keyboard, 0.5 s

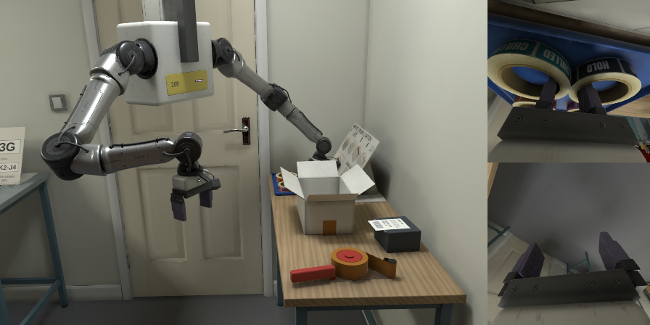R -155 432 1040, 0 100 0, -59 0 -81, 94. L 315 652 1890, -26 96 1, -2 0 -100, 38. Base. Camera 680, -1 28 96, 100 4 0

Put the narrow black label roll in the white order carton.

L> r22 x38
